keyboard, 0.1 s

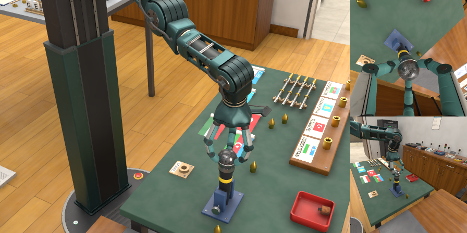R 130 693 796, -8 96 -27, -25 -28 -93, 44, tips 0 -31 152, 26 15 152, -26 15 152. Camera 870, 0 58 81, 100 1 0

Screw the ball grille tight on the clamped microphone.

> d1 e12 x14
